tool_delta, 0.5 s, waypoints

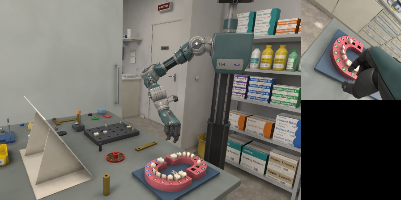R 116 360 838, 0 100 -1, 57 -1 -82, 14, tips 15 27 125, 15 67 126, 7 43 74, -10 41 65, -22 39 59. Base. Camera 459, 1 21 98, 100 -4 0

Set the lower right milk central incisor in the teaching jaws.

R490371507500500566501t499499500i500500500m500500500r500499501l500500499 B500500500
